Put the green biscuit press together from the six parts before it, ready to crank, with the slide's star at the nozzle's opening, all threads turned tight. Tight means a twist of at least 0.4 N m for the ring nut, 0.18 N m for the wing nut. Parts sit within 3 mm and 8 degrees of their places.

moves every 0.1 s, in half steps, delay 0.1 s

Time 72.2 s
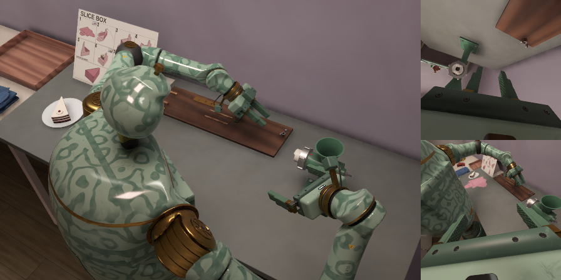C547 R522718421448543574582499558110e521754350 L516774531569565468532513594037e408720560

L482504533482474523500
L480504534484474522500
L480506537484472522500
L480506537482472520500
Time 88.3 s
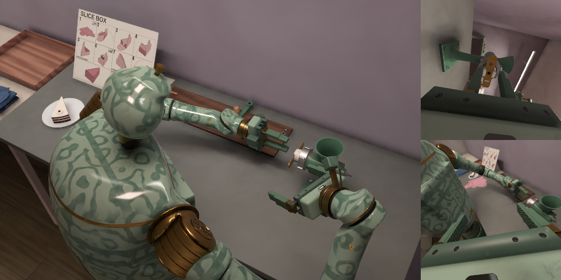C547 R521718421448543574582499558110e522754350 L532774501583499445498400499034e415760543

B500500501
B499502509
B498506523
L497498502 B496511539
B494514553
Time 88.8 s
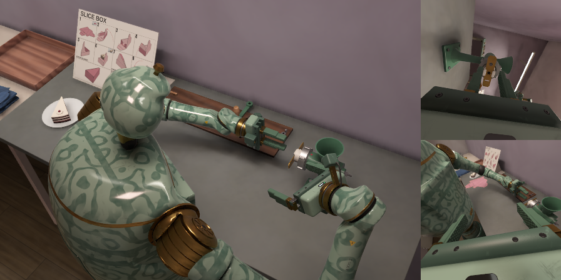C547 R521718427445543572579499561110e524754358 L527774507586500448499400498034e405760544

B492517563
B491518568
B491518569
B492517565
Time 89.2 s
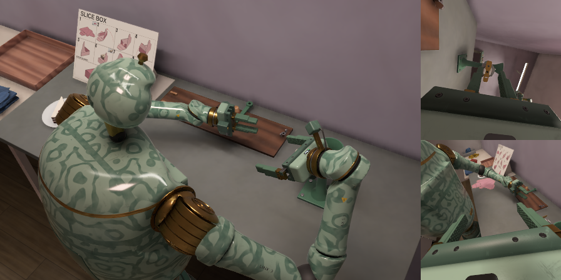C547 R511718450432543560566499575110e528754384 L502774530594499466499400498034e375760543

B494515557
B495512546
B496509531
B498505515
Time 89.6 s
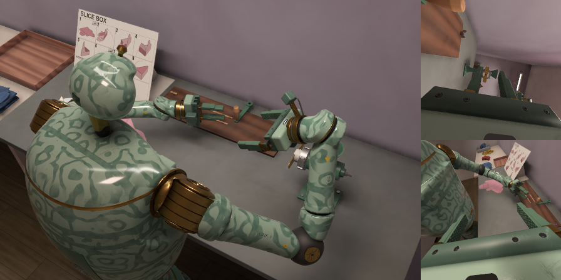C547 R500718468424543548553499585110e528754403 L478774546598499481499400498034e353760538

B501503510
B503505519
B504510535
B505514550
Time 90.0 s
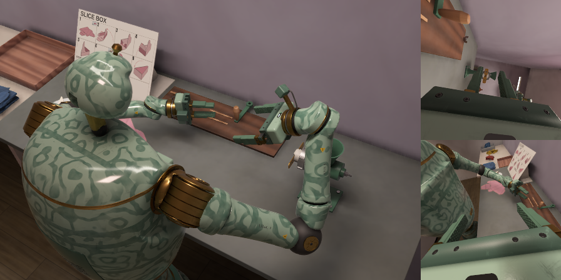C547 R497718474421542544548499587110e528754413 L472774550599500486499400498034e346760537

B506518561
B506519567
B506520568
B506519567
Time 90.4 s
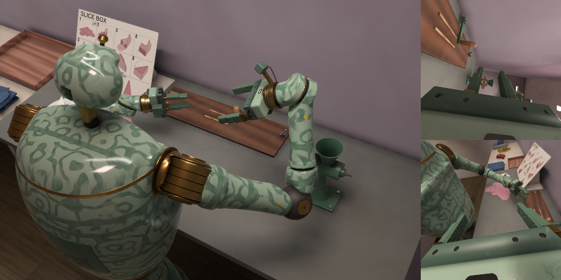C547 R482718497414543529531499595110e524754444 L443774567600499505500400498034e321760530

B506517560
B505514549
B504510535
B502506520
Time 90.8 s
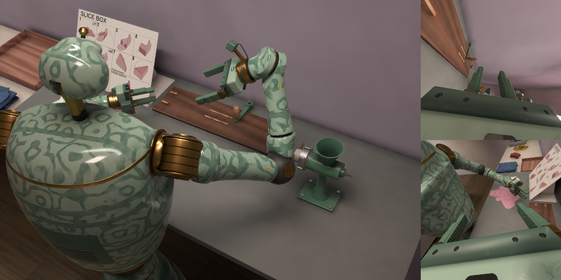C547 R466718515411543514515499599110e517754467 L415774577598499521500400498034e303760521

hold
hold
hold
hold
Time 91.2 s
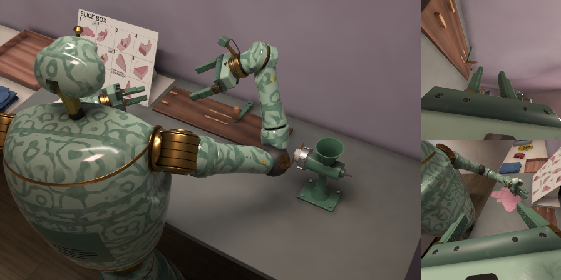C547 R464718516410543512513499599110e516754468 L412774578597499524500400498034e302760521

hold
hold
hold
R501504502499502498460 L499500498505498504500
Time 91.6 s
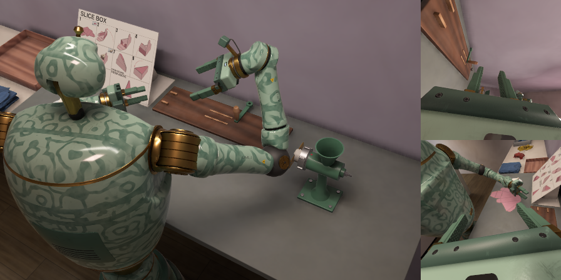C547 R464718517410543512513499599110e516754468 L412774578597499524500400498034e302760521

R505510506500502497460 L499500498510494507500
R509518513501504494460 L499500498518490512500
R514526519500506493471 L498500497526486516500
R518534524497506492500 L496500495528486519500
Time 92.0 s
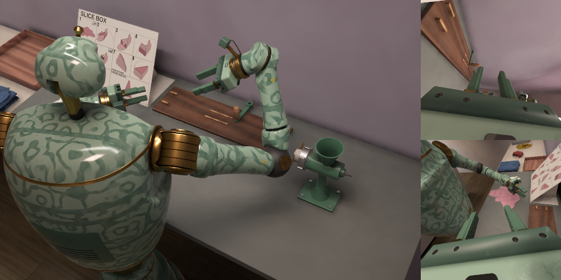C547 R465721519412545514515499599044e518754466 L412774578596503529507401488034e300760519

R521542529497506492500 L495500496530486521500
R523544532499508491500 L494500495530488521500
R523544532499508491500 L494502492530488521500
R523544532498506494500 L493500490530488521500
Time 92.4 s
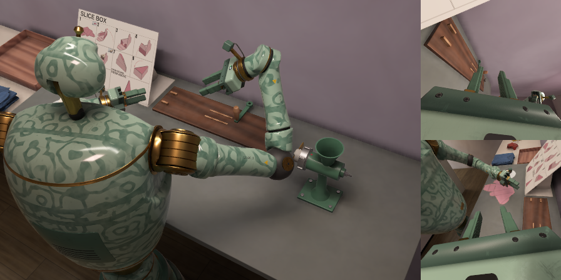C547 R470730526416551518520499598041e519753463 L411775577591509540524408468034e297758519

R523544532498506494500e498504497 L493500487530490521500
R525544531500506493500e497504500 L492500486528490522500
R522544531500506493500 L489500485529490523500
R522544531498506494500 L488502484529492523500
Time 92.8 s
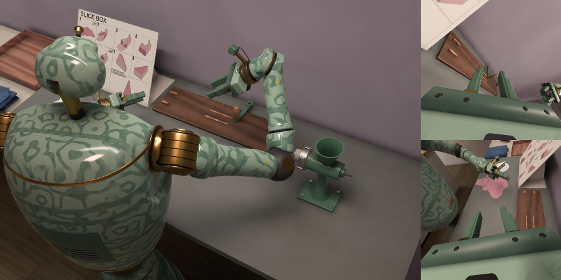C547 R475740533419554520524500597041e519753463 L409775574585514550541422452034e295755519

R525544531498506494500 L487502482529494523500
R525544531498508494500 L488502479529494523500
R523544532498508494500 L486500478531494522500e493492500
R523544532498506494500 L485502479531494522500e492494499
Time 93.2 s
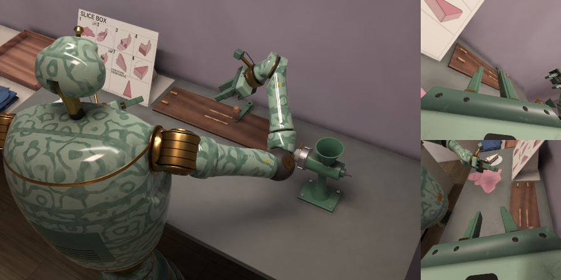C547 R480750540422558523529500596041e519753464 L406775570580516558556443439034e293753519

R523542532498506494500 L485502479530496521500e492496496
R523544532498508494500 L484502474529496523500
R523544532498508494500 L481504474531496522500
R524544530498508494500 L481504474530496521500
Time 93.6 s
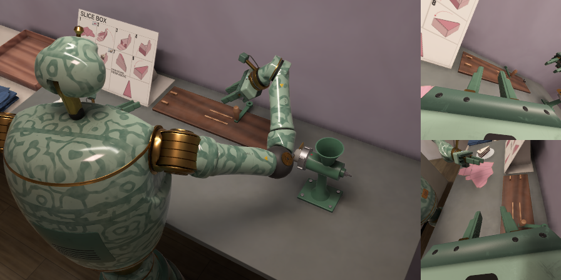C547 R485760547425561526533501594041e518753466 L403776565575515565566468432034e291752518

R523544532497508492500 L481504474531498522500
R523544532497508492500 L482504476532498521500
R523544532500508493500 L482504476531498519500
R522544531498510494500e485508521 L481504477531498519500
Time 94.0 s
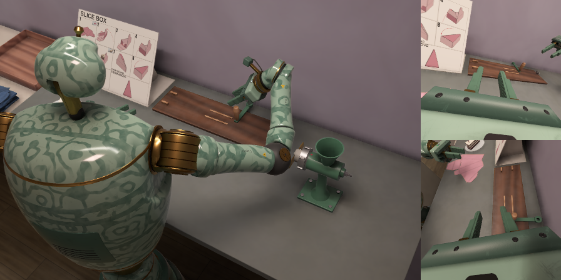C547 R490769554430565528538501592041e516753470 L399777560571510570570496429034e289753515

R522546531497510492500e484508522 L481502477533498518500
R521546532497510492500 L482504478534500517500
R521546532497512490500 L483502480534500517500
R518542529497514490500 L487502482535500514500e498504494
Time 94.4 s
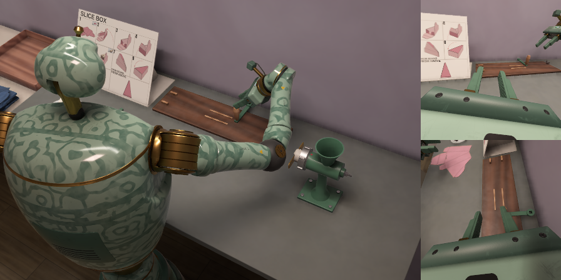C547 R495779561435569532545501589041e513754475 L395778555569503572570523432034e287754512

R515538524497512492500 L488500484537498513500e500504497
R508532519498510494500 L492498489534498510500
R505524514498510494500 L495500494529500509500
R500518507 L498498497522500506500
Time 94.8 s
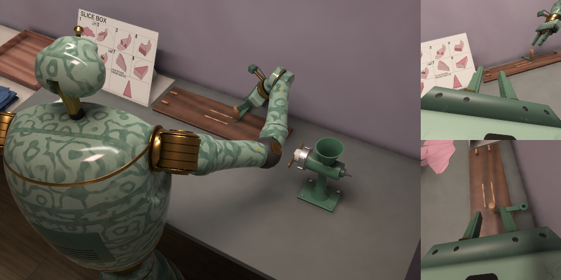C547 R498787566442573535552500585041e511756477 L393778553569490572567546442034e288755511

R498510504 L500498500515498504500
hold
R500500500
hold
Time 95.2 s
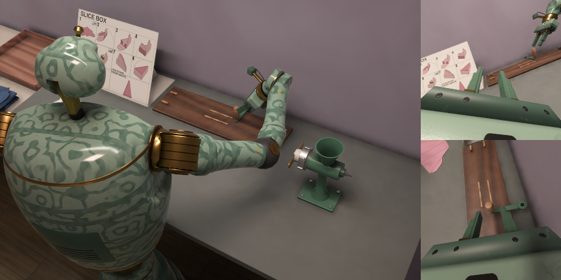C547 R498790567443574536554500584041e510756478 L393778552568485571567553447034e288756511

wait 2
R490506503500502500500
R477514506
R474522509500502500500
R477528509
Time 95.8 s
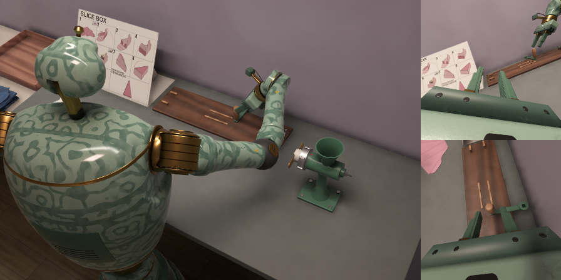C547 R495792568444574537555500584041e508758478 L393778552568486572567553447034e288756511

R481530508
R486526508
R490520507
R494512505
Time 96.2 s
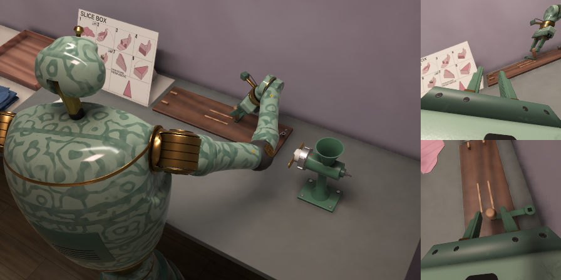C547 R491798570444574537555500584041e505760479 L393778552568486572567553447034e288756511

hold
R499500498
R499500498500500500460
hold
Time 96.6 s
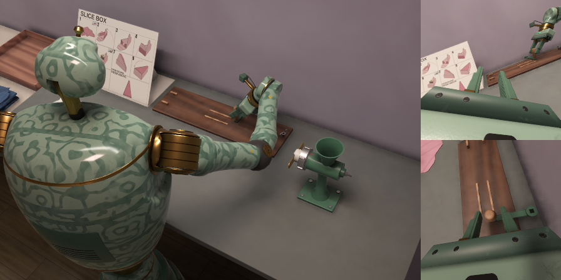C547 R490799571444574537555500584041e505760480 L393778552568486571567553447034e288756511

R500498500
hold
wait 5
R500496497
hold
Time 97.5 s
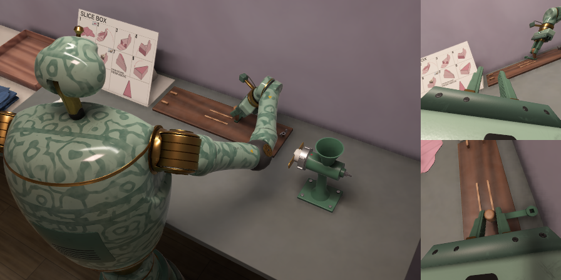C547 R490799571444574536555501584023e505760480 L393778553568486572567553447034e288756511

hold
R500498500
R500496500
R497482500
R493466497501500502500e502502496
